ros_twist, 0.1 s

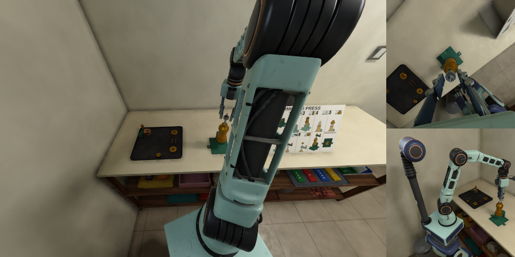R 417 -256 1067, 0 0 -100, -71 -71 0, 39. Base. Head -22 45. Camera -5 105 1498, 66 -27 -71, -38 -93 0

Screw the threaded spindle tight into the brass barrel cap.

twist: {linear: {x: 0.000, y: 0.000, z: 0.000}, angular: {x: 0.00, y: 0.00, z: 0.00}}
gripper: {position: 0.015}
cmd_vel: {linear: {x: 0.000, y: 0.000}, angular: {z: 0.00}}
head: {pan: 0.00, tilt: 0.00}
